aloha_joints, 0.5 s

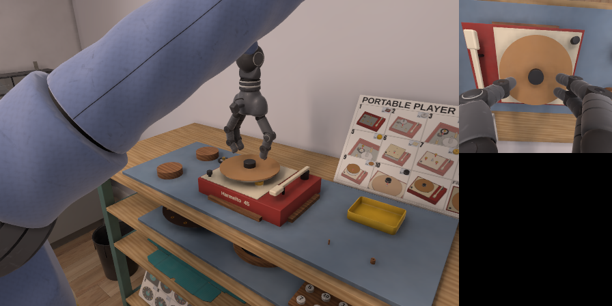R joints 130 27 -124 108 -66 29 77, 734 -124 149, 0 0 -100, 1 100 0, 75, tips 0 -49 177, 15 48 177, -15 48 177. Torso joints 567. Base. Camera 29 -657 506, 69 61 -39, 65 -76 -3
[2.261, 0.467, -2.170, 1.878, -1.147, 0.503, 1.347, 0.49, 0.000, -0.049, 0.177, 0.015, 0.048, 0.177, -0.015, 0.048, 0.177, 0.567, 0.000, 0.000, 0.000]

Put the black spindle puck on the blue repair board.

[2.238, 0.470, -2.172, 1.884, -1.138, 0.477, 1.353, 0.31, 0.000, -0.038, 0.163, 0.015, 0.032, 0.160, -0.015, 0.032, 0.160, 0.567, 0.000, 0.000, 0.000]
